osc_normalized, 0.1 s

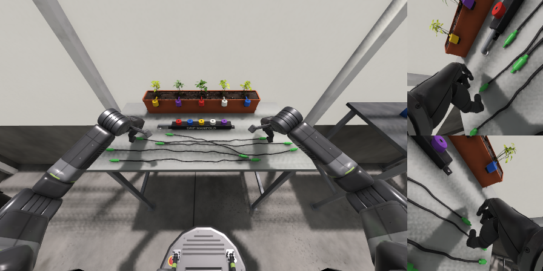R 539 -304 41, 1 -28 -96, 100 4 0, 24, tips 16 20 107, 16 74 107, 6 43 74, -10 40 66, -21 39 59. L 543 321 40, 6 33 -94, -98 17 0, 25, tips 17 -19 106, 16 -74 108, 6 -43 74, -10 -40 66, -22 -39 60. Base. Head 0 45. Camera 105 0 533, 66 0 -75, 0 -100 0

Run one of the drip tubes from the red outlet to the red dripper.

[0.000, 0.000, 0.000, 0.000, 0.000, 0.000, 0.50, 0.000, 0.000, 0.000, 0.000, 0.000, 0.000, 0.000, 0.000, 0.000, 0.000, 0.000, 0.000, 0.000, 0.000, 0.000, 0.000, 0.000, 0.000, 0.000, 0.000, 0.000, 0.48, 0.000, 0.000, 0.000, 0.000, 0.000, 0.000, 0.000, 0.000, 0.000, 0.000, 0.000, 0.000, 0.000, 0.000, 0.000, 0.000, 0.000, 0.000, 0.000, 0.000]
